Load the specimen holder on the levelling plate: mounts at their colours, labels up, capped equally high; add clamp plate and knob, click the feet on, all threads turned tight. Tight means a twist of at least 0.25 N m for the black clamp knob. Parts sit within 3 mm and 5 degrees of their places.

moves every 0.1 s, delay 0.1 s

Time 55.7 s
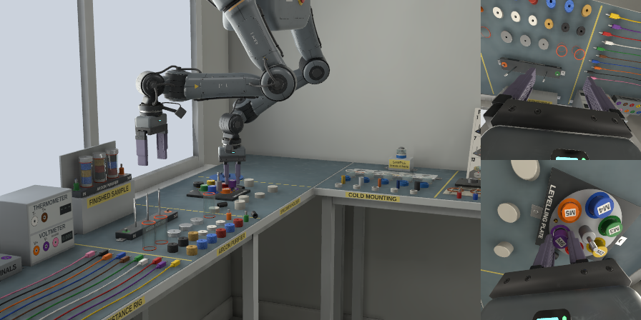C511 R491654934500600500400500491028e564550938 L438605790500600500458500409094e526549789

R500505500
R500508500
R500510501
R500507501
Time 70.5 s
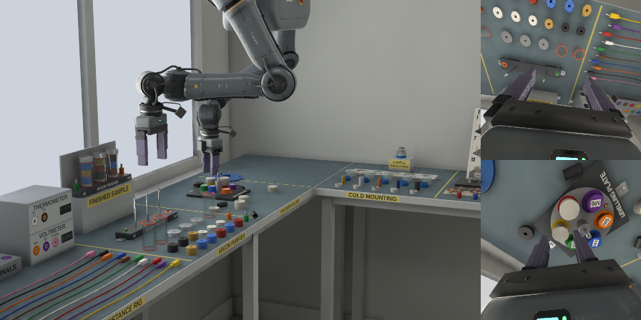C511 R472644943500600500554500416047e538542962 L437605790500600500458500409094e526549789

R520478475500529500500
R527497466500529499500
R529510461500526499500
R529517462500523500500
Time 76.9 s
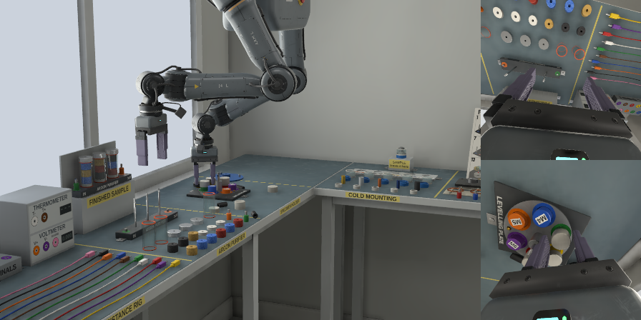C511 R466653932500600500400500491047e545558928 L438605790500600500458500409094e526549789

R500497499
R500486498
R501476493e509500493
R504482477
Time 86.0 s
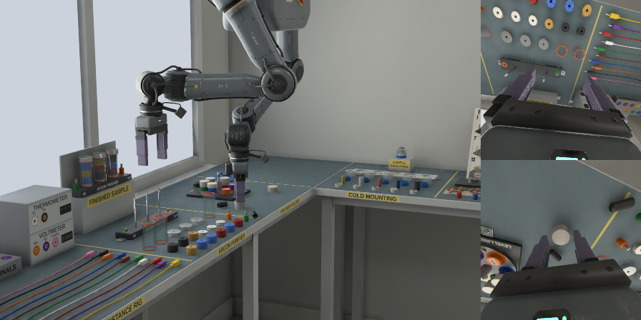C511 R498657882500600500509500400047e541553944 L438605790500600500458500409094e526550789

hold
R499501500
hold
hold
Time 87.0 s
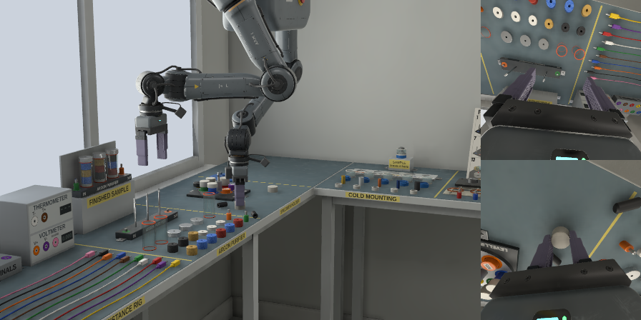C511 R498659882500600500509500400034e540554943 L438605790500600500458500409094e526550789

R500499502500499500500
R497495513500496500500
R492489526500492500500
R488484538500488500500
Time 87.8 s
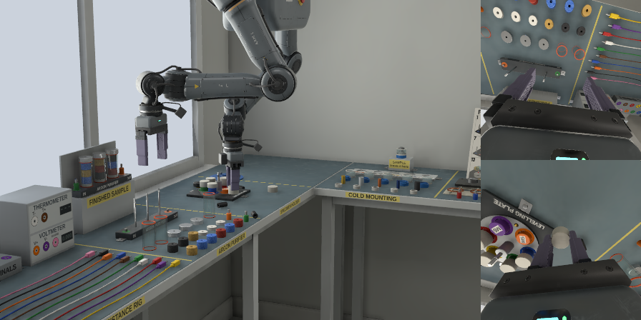C511 R491650905499600500534500406034e540546957 L438605790500600500458500409094e526549789

R487490543500482500500
R491502533500485500500
R494512520500491500500
R497511507500496500500
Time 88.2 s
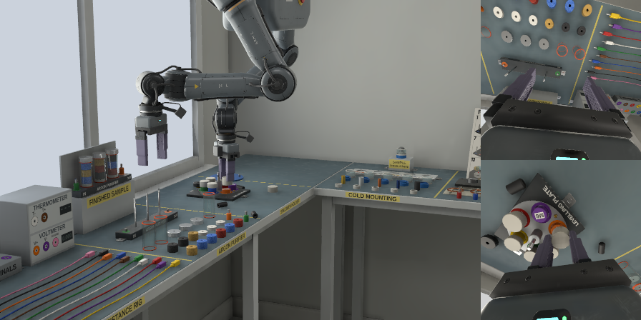C511 R487648922500600500556500417034e538539966 L437605790500600500458500409094e526549789

hold
hold
hold
R501502500
R501504500
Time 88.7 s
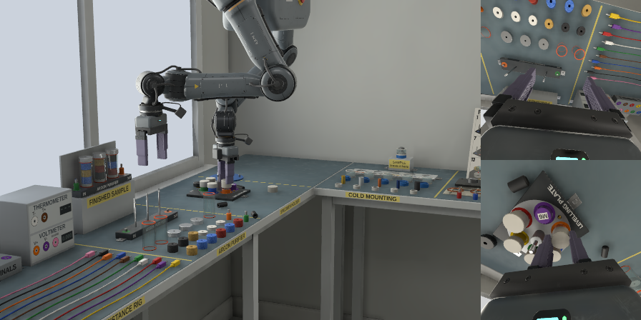C511 R486650923500600500557500418034e537539966 L438605790500600500458500409094e526549789

R500506500
R500507500
hold
hold
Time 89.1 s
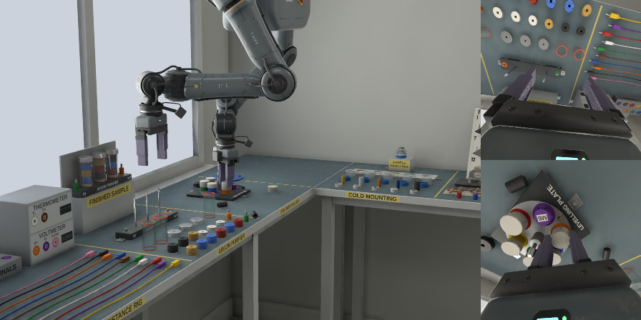C511 R486652923500600500557500418034e536540965 L438605790500600500458500409094e526549789

hold
R500501500500500500513
hold
hold
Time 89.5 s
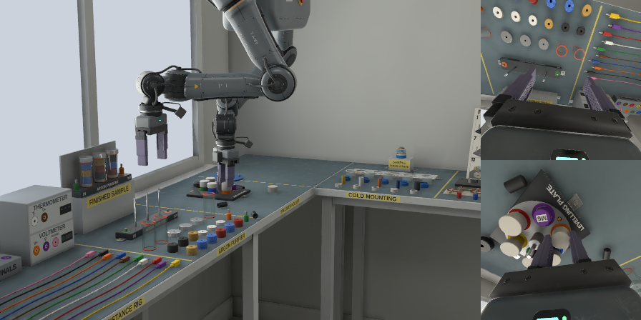C511 R486653923500600500557500418034e536540965 L438605790500600500458500409094e526549789

hold
hold
hold
R502493501500502500500
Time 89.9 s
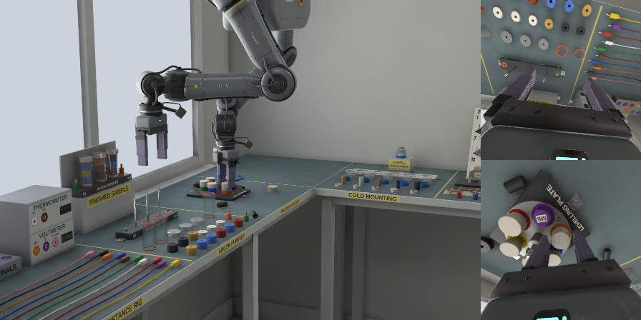C511 R486653923500600500557500418047e536540965 L438605790500600500458500409094e526549789

R506481502500507500500
R515480507500515500500
R527489514500524500500
R537498518500529500500e531484511
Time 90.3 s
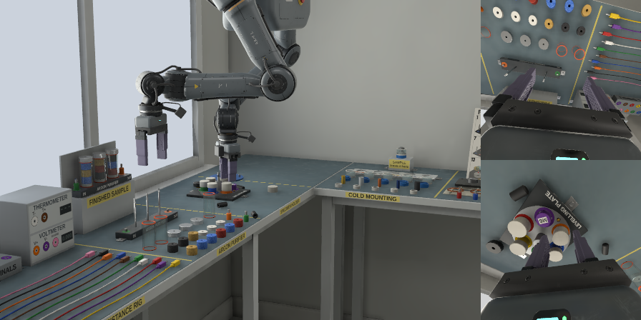C511 R489647924500600500547500412047e541537967 L437605790500600500458500409094e526549789

R542505520500529500500
R543509521500528500500
R544510520500528500500
R542510520500529500500
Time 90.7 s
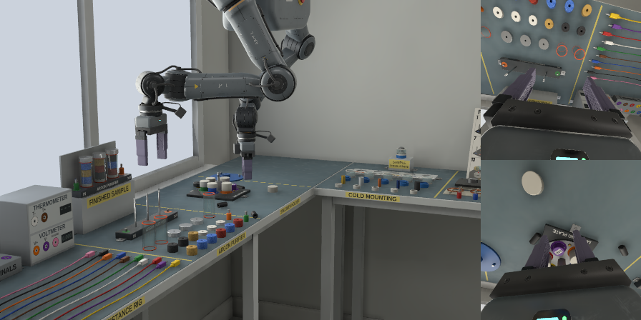C511 R507648933500600500505500400047e555530972 L438605790500600500458500409094e526549789

R540510519500530500500
R533510516500525501500
R525511512500514500500
R514509507500505500500
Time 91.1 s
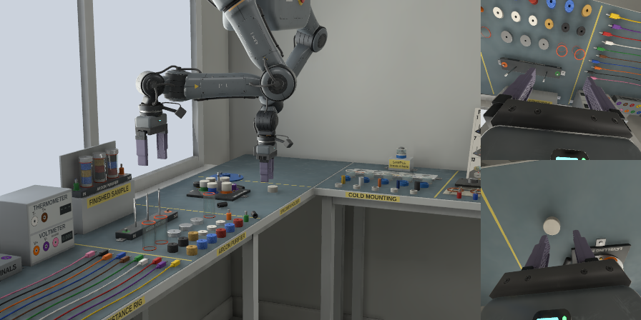C511 R524653941500600500463500407047e565524972 L438605790500600500458500409094e526549789

R505504503
R502501500
R500500500
hold
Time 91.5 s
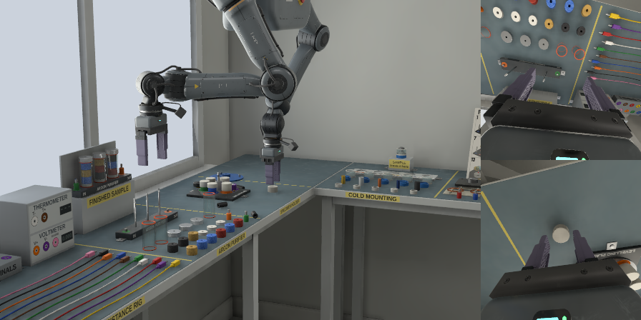C511 R528655943500600500459500409047e567524972 L438605790500600500458500409094e526549789

hold
hold
R499500500
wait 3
R500506500
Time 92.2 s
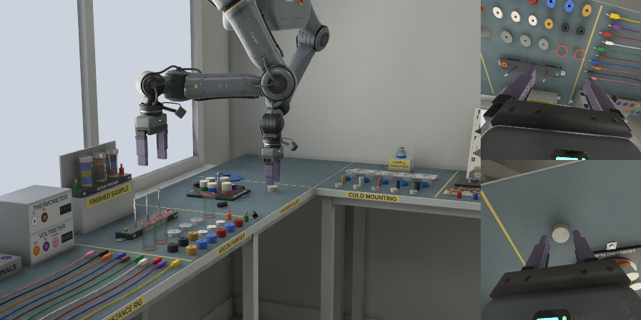C511 R528655943500600500459500409047e566524972 L438605790500600500458500409094e526549789

R500513501
R499513500
R500510500
R501506500
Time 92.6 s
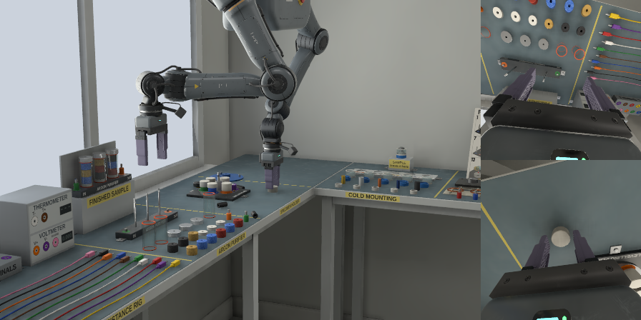C511 R528660943500600500459500409047e566527970 L438605790500600500458500409094e526549789

hold
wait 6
R501500500500500500460
R500500500500500500460
R500500500500500500460
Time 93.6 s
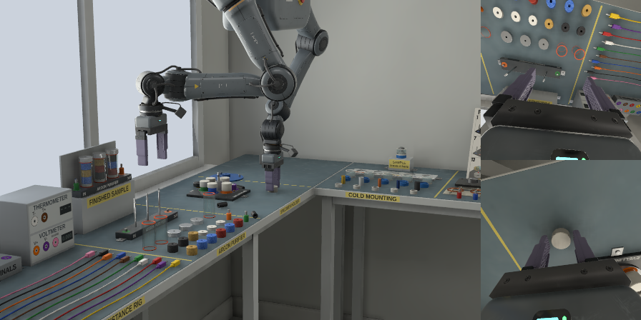C511 R528661943500600500459500409047e565528969 L438605790500600500458500409094e526549789

hold
hold
R500500500500500500464
hold
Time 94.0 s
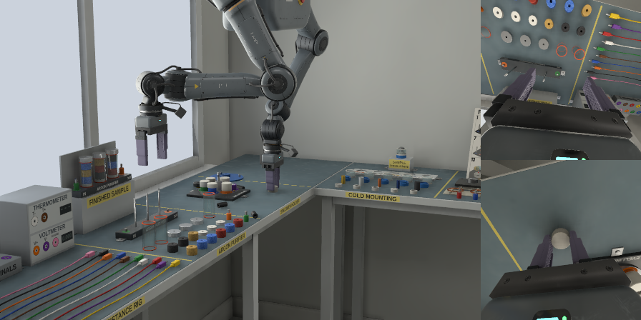C511 R528661943500600500459500409034e565528969 L438605790500600500458500409094e526549789

hold
R496495499500502500500
R489487498500505500500e497495506
R482483496500512500500
R476486495500522500500
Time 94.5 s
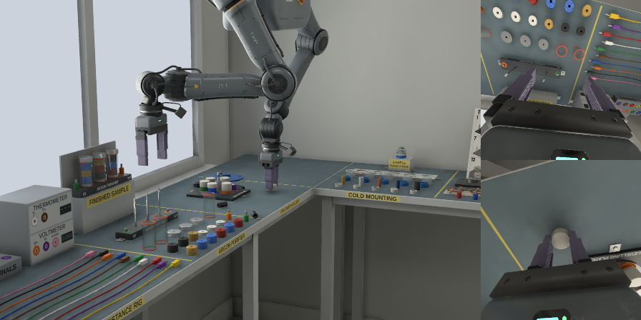C511 R525657942500600500453500412034e565527971 L438605790500600500458500409094e526549789

R471488492500528500500
R465488490500530500500
R461488491500530500500
R460489491500530500500
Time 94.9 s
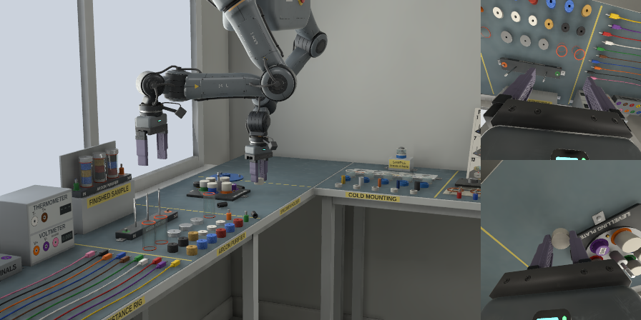C511 R513652939500600500425500434034e564530968 L438605790500600500458500409094e526549789

R464490491500530500500
R469493492500529500500e489517486
R475499494500524500500
R480505496500517500500
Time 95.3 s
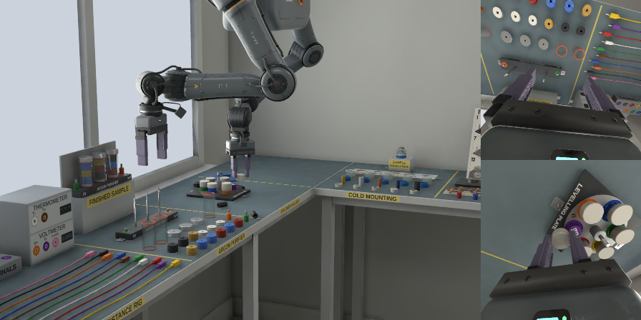C511 R497648935500600500403500474034e559538962 L438605790500600500458500409094e526549789

R488507497500510500500
R495504499
hold
hold
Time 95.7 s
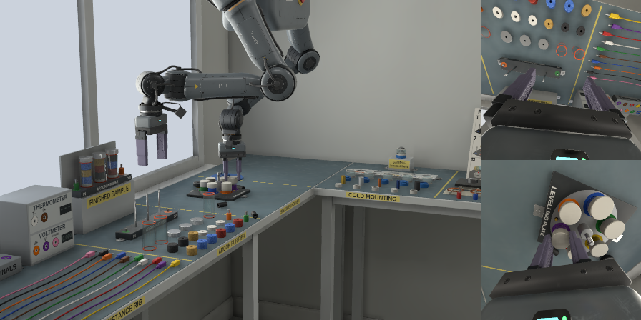C511 R491650934500600500400500491034e556542958 L438605790500600500458500409094e526549789

hold
R500502500
R501504501
R500506501
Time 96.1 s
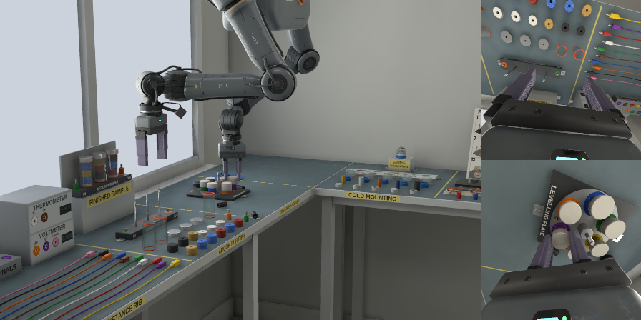C511 R491651934500600500400500491034e556543958 L438605790500600500458500409094e526549789

R500507500
R500505499
hold
R500500500
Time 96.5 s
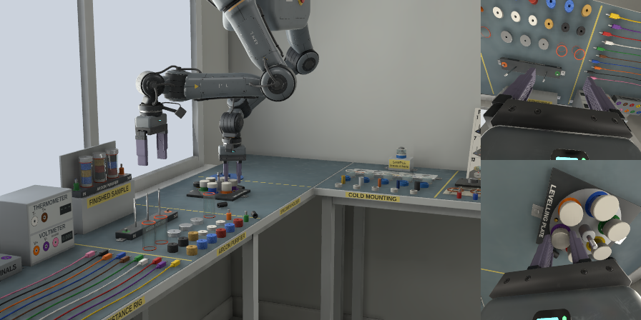C511 R491653934500600500400500491034e555543957 L438605790500600500458500409094e526549789

hold
R500500500500500500513
hold
hold
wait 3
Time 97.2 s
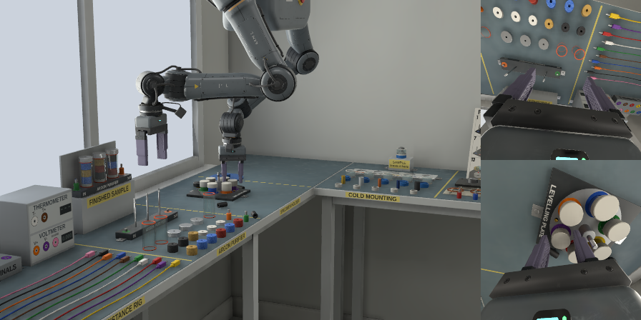C511 R491653934500600500400500491047e555543957 L438605790500600500458500409094e526549789

R500498501
R499487506
R499477513500499500500
R497482530500497500500
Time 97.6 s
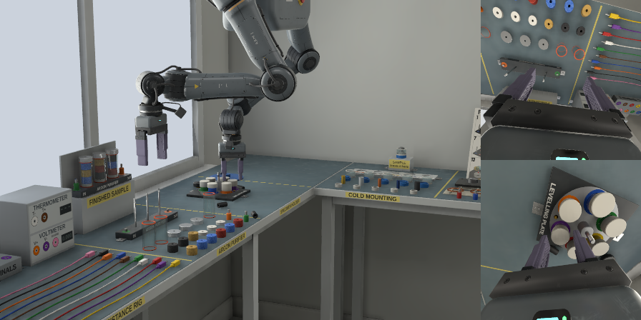C511 R491647937500600500400500490047e557541959 L438605790500600500458500409094e526549789

R496494546500495500500e493487518
R494502553500495500500e489489517
R494505553500496500500e488492513
R495507551500497500500
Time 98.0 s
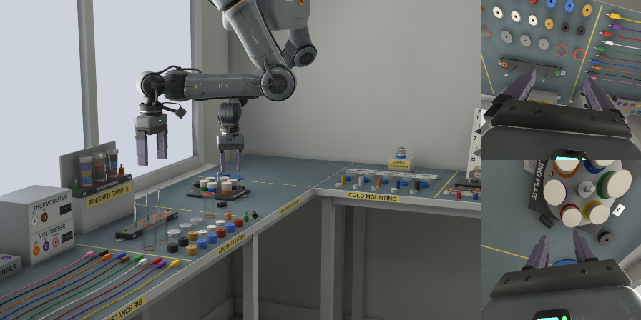C511 R489647956500600500401500484047e554537965 L438605790500600500458500409094e526549789

R495508552500497500500
R495508553500496500500
R494508552500496500500
R494508551500496500500
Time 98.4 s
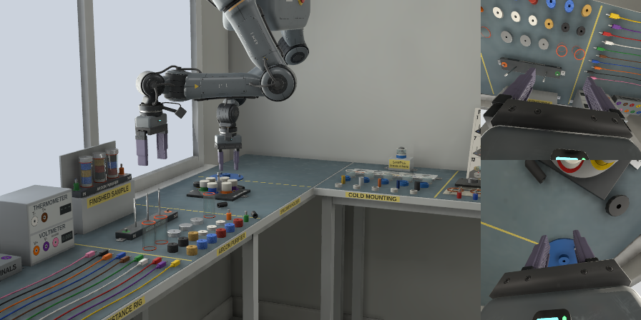C511 R487650979500600500402500479047e548535969 L438605790500600500458500409094e526549789

R495509549500496500500
R496510540501497500500
R497510527501498500500
R500507513
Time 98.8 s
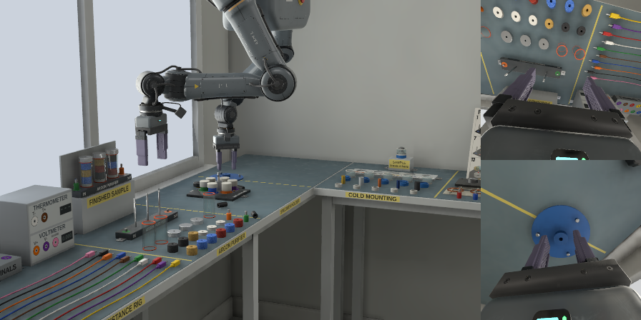C511 R484654998500600500404499474047e535536970 L438605790500600500458500409094e526549789

hold
hold
R500500500
R499501500
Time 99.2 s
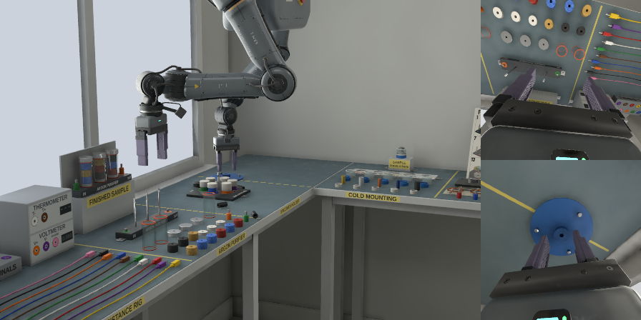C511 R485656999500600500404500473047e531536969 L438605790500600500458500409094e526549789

R499507500
R499513500
R499514499
R500511500
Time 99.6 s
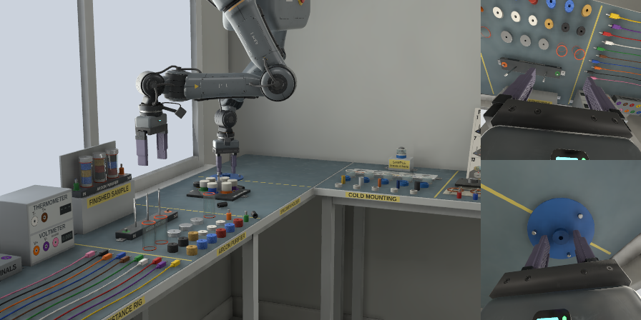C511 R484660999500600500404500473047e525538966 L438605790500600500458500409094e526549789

R500506501
hold
hold
hold
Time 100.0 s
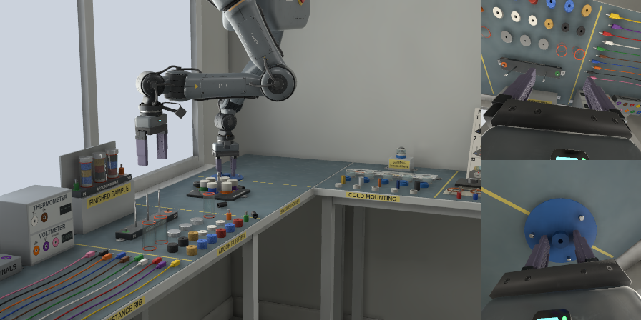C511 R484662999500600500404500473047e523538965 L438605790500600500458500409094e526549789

R501500500500500500460
R500500500500500500460
R500500500500500500460
hold
R500500500500500500467
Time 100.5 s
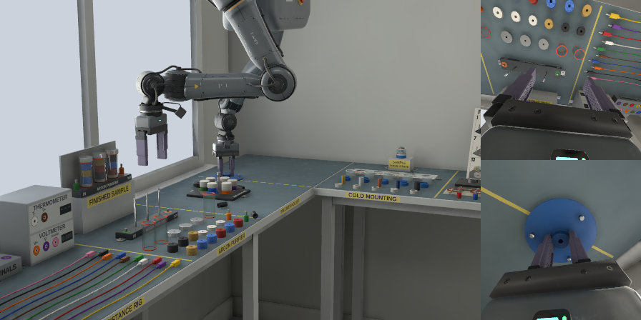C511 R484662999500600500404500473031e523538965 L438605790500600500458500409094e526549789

hold
R500498499
R499489494500498500500
R499478488500496500500
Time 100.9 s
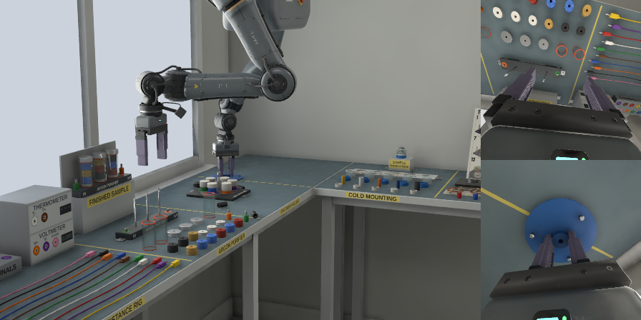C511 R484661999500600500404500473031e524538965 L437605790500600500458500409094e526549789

R499474476500491500500e537489514
R497476463500487500500e532489511
R496480454499486500500e524493506
R495482452499487500500e518496503
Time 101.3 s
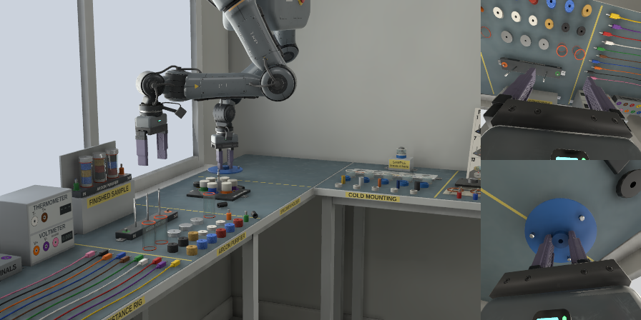C511 R483650987500600501409500459031e538534971 L438605790500600500458500409094e526549789

R495483454500488500500e513497502
R496483454500488500500
R496484454499488500500
R495484454499488500500
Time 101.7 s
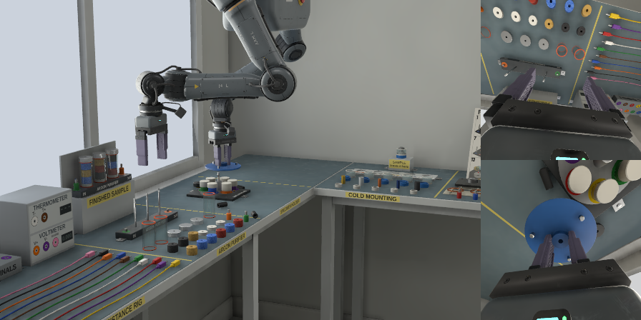C511 R482643966500600501418500442031e545533972 L438605790500600500458500409094e526549789

R495484454500488500500
R496485454500487500500
R496488453500486500500
R496493455500485500500
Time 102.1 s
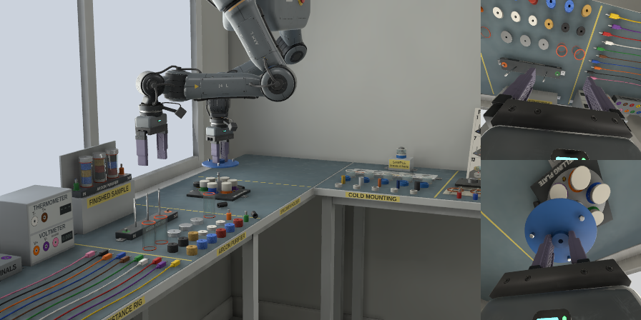C511 R480636946500600501431500427031e545535970 L438605790500600500458500409094e526549789

R497504468499488500500
R498513482499492500500
R499510493
R500503498500499500500
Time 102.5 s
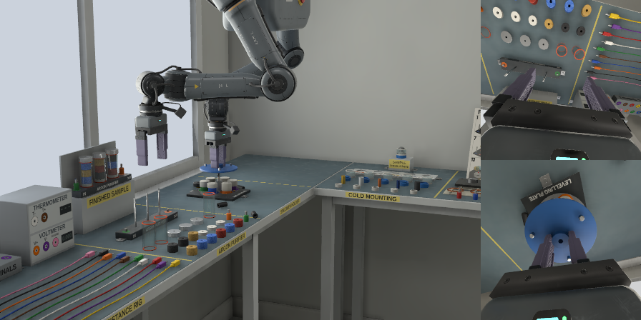C511 R479639933500600500444500417031e542540965 L438605790500600500458500409094e526549789

hold
hold
R499502500500501500500
R499505501
R499507500e496500500
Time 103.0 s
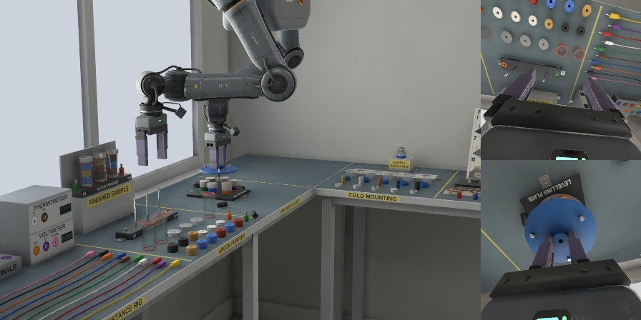C511 R479640933500600500444500417031e542540965 L438605790500600500458500409094e526549789

R500508500
R500505501
hold
hold
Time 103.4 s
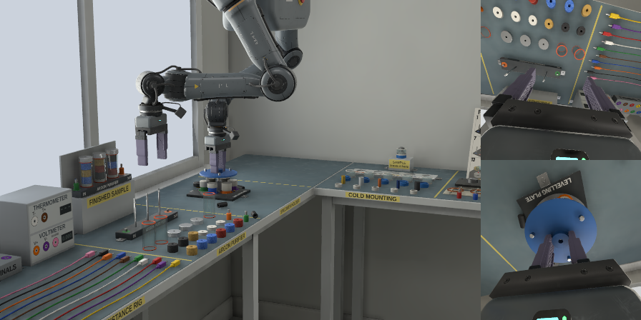C511 R479643933500600500443500418031e541540964 L438605790500600500458500409094e526549789

hold
R500503500
R500507500
R500509500
